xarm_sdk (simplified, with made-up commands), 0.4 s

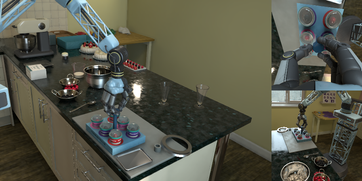R 629 -244 168, -1 1 -100, -98 21 1, 42, tips 0 -25 174, 30 9 172, 0 40 180, -30 14 174. Camera -228 -998 782, 73 55 -41, 61 -79 5
arm.set_servo_cartesian([629.2, -244.4, 168.3, 179.5, 0.3, -101.9])
arm.set_gripper_position(237)
arm.move_thumb(0.0, -25.4, 174.0)
arm.move_index(30.3, 9.0, 172.3)
arm.move_middle(0.0, 40.4, 179.7)
arm.move_ring(-30.3, 14.0, 173.7)

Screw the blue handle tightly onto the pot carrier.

arm.set_servo_cartesian([626.1, -244.1, 232.2, 179.4, 0.3, -102.1])
arm.set_gripper_position(442)
arm.move_thumb(0.0, -49.0, 175.5)
arm.move_index(30.3, 44.8, 177.8)
arm.move_middle(0.0, 55.0, 177.9)
arm.move_ring(-30.3, 44.2, 177.5)
